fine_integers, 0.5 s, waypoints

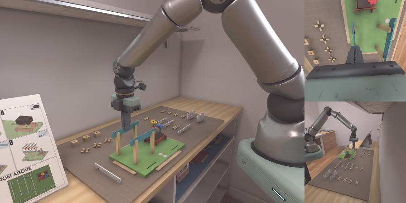R 518 -206 920, 0 0 -100, -67 74 0, 2. Base. Camera 521 447 1202, -15 -95 -27, -99 15 0
51839,-20604,92019,11336,-29291,17,202,0,0,0

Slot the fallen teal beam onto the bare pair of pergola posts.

51795,-20501,92153,11332,-29286,25,2202,11,13,-1
